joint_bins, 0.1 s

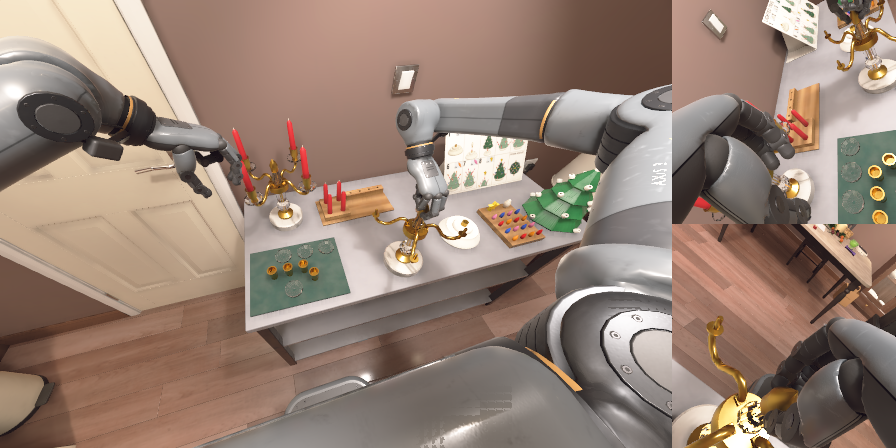R joints 87 78 -102 82 -65 107 12, 456 -355 264, -1 0 -100, -100 -6 1, 17, tips 17 30 123, 25 65 125, 6 62 124, -13 41 57. L joints 62 75 -38 125 98 -67 4, 509 102 410, 2 -1 -100, -48 88 -1, 39, tips 17 -19 124, 26 -75 125, 6 -75 125, -13 -40 67. Torso joints 719. Base. Head -16 50. Camera 125 -21 689, 62 -18 -77, -27 -96 0

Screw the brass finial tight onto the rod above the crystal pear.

122 134 130 127 146 118 157 4 128 128 128 128 128 128 128 128 128 128 129 128 128 128 128 128 128 128 128 105 128 128 128 128 128 128 128 128 128 128 128 128 128 128 128 128 128 128
